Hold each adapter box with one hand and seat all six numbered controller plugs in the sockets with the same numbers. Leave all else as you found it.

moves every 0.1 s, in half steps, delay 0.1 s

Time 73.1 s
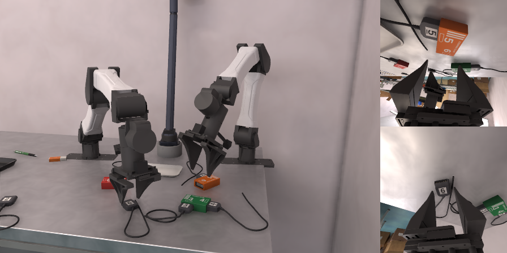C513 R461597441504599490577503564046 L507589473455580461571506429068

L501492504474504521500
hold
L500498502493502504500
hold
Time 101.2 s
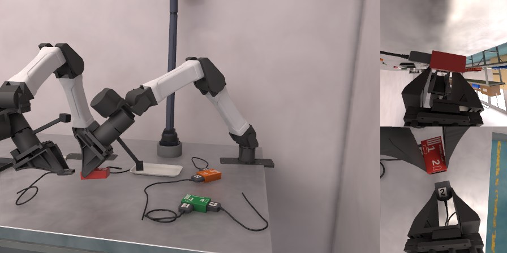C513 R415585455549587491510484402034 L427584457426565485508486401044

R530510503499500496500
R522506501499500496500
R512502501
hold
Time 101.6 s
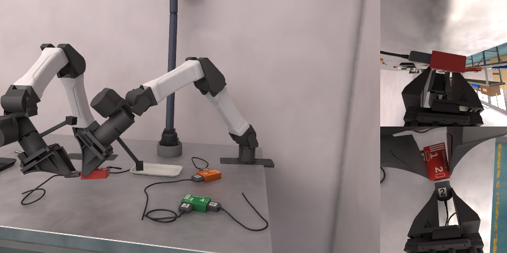C513 R419587456551585491511484402034 L427584457426565485508486401044

hold
hold
R504496499497502497500
R507494498495502497500
R511496498
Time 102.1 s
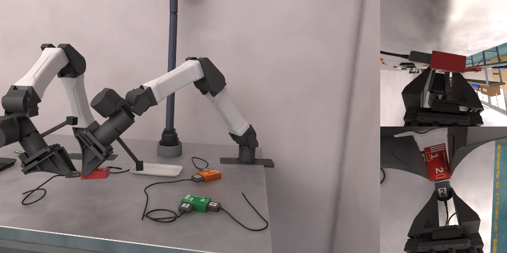C513 R419587456551585491511483402034 L427584457426565485508486401044

R512496501 L499500498
R515492506501500494500 L488492499497504505500
R518488509502500490500 L477482501495506511500
R518486509503500488500 L474478498495506513500
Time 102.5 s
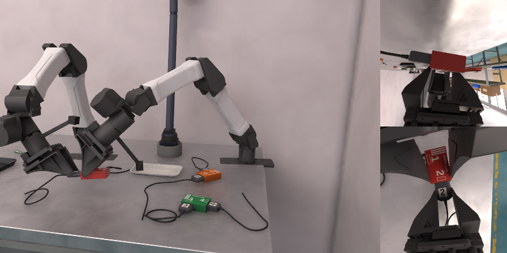C513 R421586456552585489510482402034 L427584457425565486507486401044

R518486509 L473478493493506513500
R517486508503498488500 L475478494
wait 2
R528480513504496483500 L461466493491508520500
R539474516506496477500 L447452491487510528500
R551464521507496471500 L433434490485514537500
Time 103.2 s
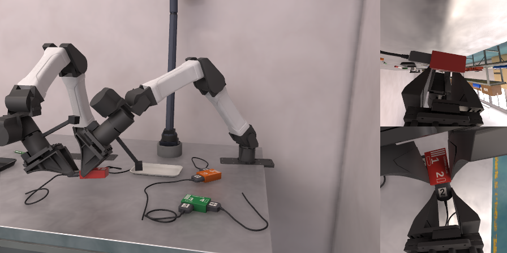C513 R421586457553584489509482402034 L426583457425564486506486401044

R562456525509496463500 L418416490481518545500
R569448531510494457500 L407400492477522552500
R574444534513492454500 L399388494473524559500
R570442533513492454500 L399386494
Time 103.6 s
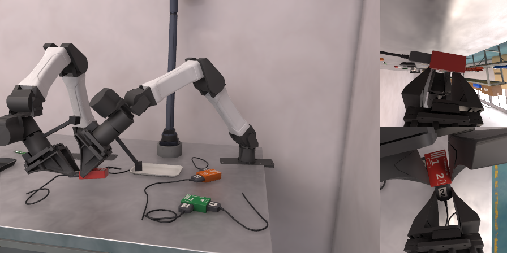C513 R423586456553584489508482402034 L425583457424564487505486401044

hold
R564442534
hold
R560446533 L403392491476522558500
R547460526508496465500 L425420488481516545500
R529476515505496479500 L450452486487508528500
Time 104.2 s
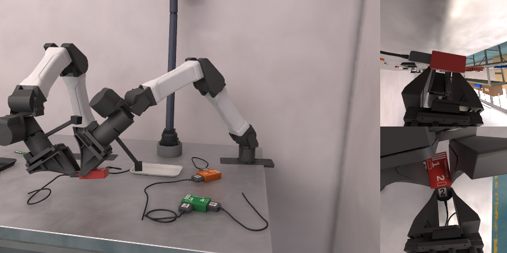C513 R424586456553584489509482402034 L425583457424564487505485401044

R509492504500498492500 L481484487493500511500
R491504496497498505500 L511510490501492494500
R483510494496500509500 L524520494503490486500
R479512495495500511500 L532524497506490485500
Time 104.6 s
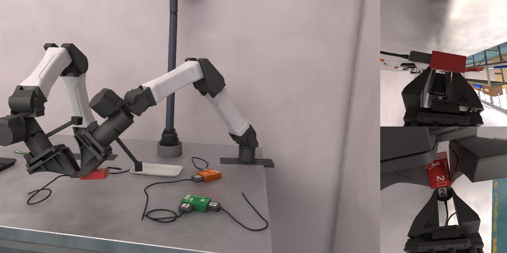C513 R423587456552585488509481402034 L426584457426566486505485401044

R483510494495500511500 L530524503
hold
hold
L530520503508492485500
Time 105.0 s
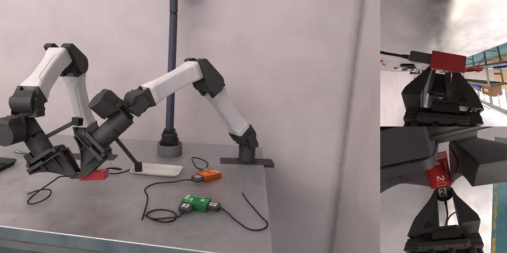C513 R422588456550586488509481402034 L427585456426566485507485401044

hold
L530520503
hold
R489506495496500507512 L526518502507494487500
R498500500498498501500 L512508503503498495500
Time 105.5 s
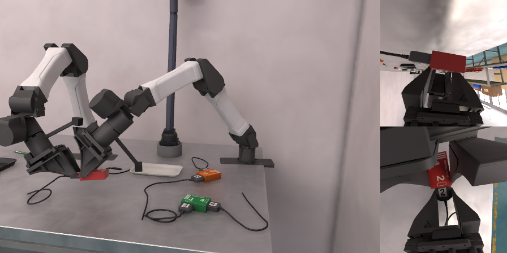C513 R422587456550586488509481402034 L427585456426566485507485401044

R507492504501496496500 L497498503501500502500
R507490504 L490492500499502506500
R500490502 L492492498
R487484501
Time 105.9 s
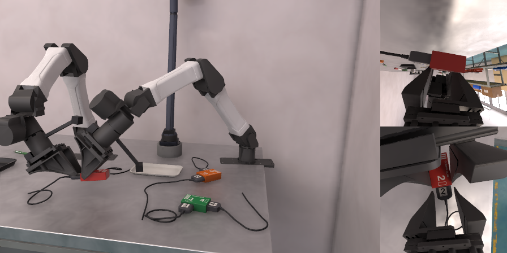C513 R423586456552585489510482402046 L427585456426566486506486401044

R477476501498500500500
R457466500498506500500 L499494498501498502500
R443462498499510498500 L501496496505498503500
R441468498500512498500 L501502494513498507500
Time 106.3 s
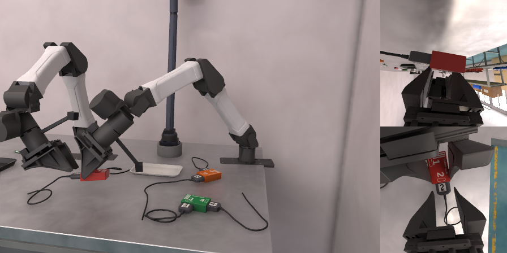C513 R419583456552585488508481402046 L427585456426566486506486401044

R447478497500512498500 L504512493518498509500
R466488498500510500500 L504532493520498509500
R482496500 L505550495521500507500
L502560499515500506500
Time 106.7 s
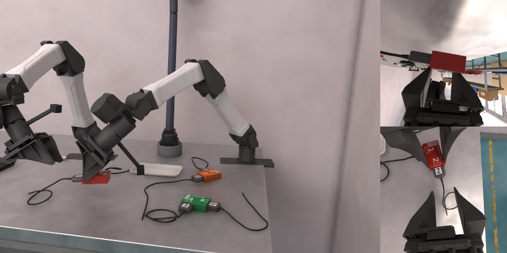C513 R409579456551585485501481402046 L428587455425565490508495400044

L500558500
L498542500
L496522501
L498512500
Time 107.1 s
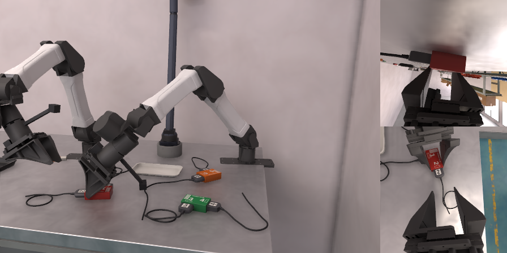C513 R408578456551585484500481402046 L429598455423564495508503400044

hold
hold
R500498500498500500529 L501510502502500499516
hold
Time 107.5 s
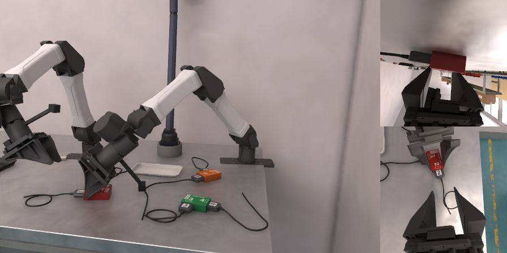C513 R408578456551585484500481402046 L428598455422563495508502400044

hold
hold
L500502500
L502496500
L501480502500500500514
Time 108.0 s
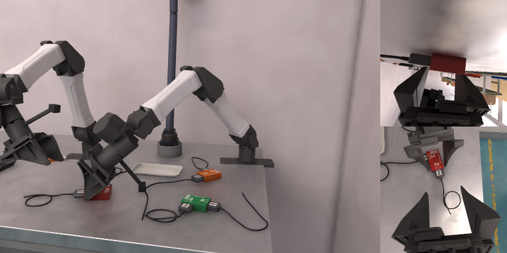C513 R408578456551585483499481402075 L428599455422563495508503400060

L501462504
L500436500
L499414498
L499406498
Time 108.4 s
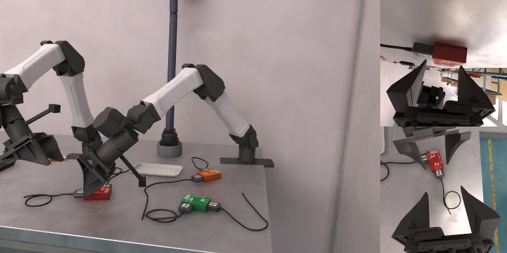C513 R408579456551585483499481402075 L428594455423563495508503400074

L500414498
L502436500
L501460502
L501478504
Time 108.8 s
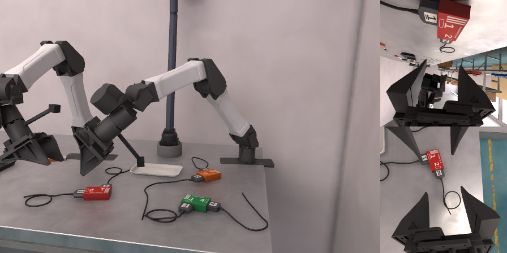C513 R408579456551585483499481402075 L428579455422563495508503400074

hold
hold
hold
hold
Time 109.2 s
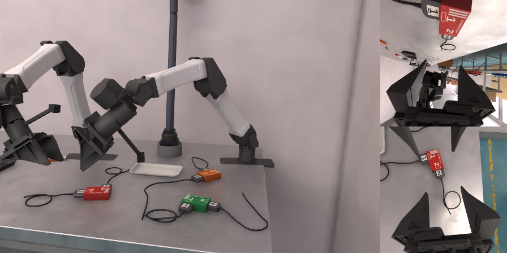C513 R408579456551585483499481402075 L428576455423563496508503400074

hold
hold
hold
hold
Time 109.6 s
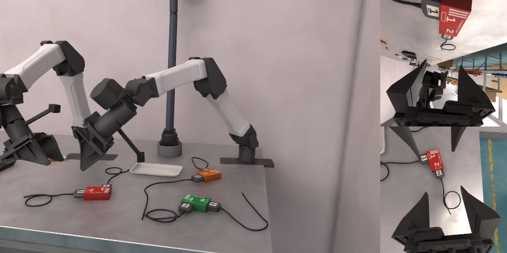C513 R408579456551585483499481402075 L428576455422563496508503400074

hold
hold
hold
hold
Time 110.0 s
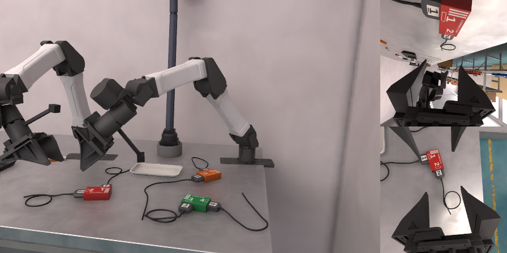C513 R408579456551585483499481402075 L428576455422563496508503400074

done
